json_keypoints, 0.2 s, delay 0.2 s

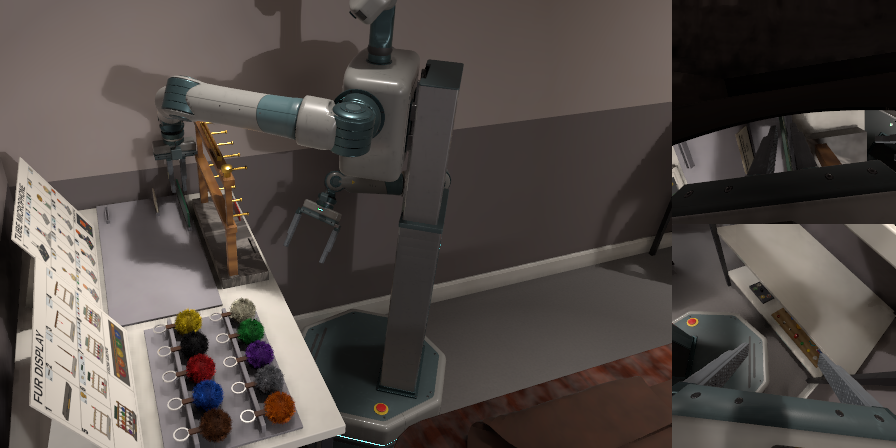R 261 -66 641, 24 55 -80, 96 -22 14, 128. L 679 -23 840, 0 0 -100, -82 -57 0, 24. Base. Camera -170 1527 1828, 17 -82 -54, -97 -23 5
{"right": {"points": [231.4, -131.6, 737.6, 189.1, -49.6, 631.0, 331.9, -82.5, 651.8]}, "left": {"points": [679.0, -22.1, 960.3, 661.3, -35.1, 840.3, 697.1, -10.2, 840.3]}, "base": [0.0, 0.0, 0.000]}

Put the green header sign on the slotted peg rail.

{"right": {"points": [231.5, -131.4, 737.5, 189.2, -49.4, 630.9, 332.0, -82.3, 651.7]}, "left": {"points": [678.9, -22.1, 960.2, 671.0, -28.4, 840.2, 687.4, -17.0, 840.2]}, "base": [-0.1, 0.0, 0.000]}
